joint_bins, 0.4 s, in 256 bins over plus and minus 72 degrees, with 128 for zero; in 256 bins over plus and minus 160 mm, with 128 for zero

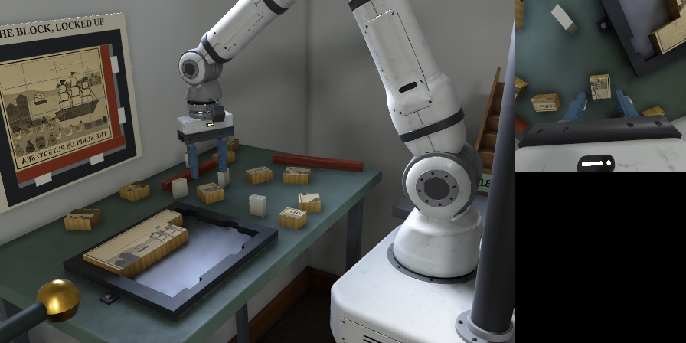R joints -11 19 110 0 51 -147, 531 89 67, 0 0 -100, 38 93 0, 55. Torso joints 359. Base. Camera -201 803 461, 60 -71 -37, -78 -63 -4

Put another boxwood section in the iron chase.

128 132 131 128 121 127 128 128 128 128 128
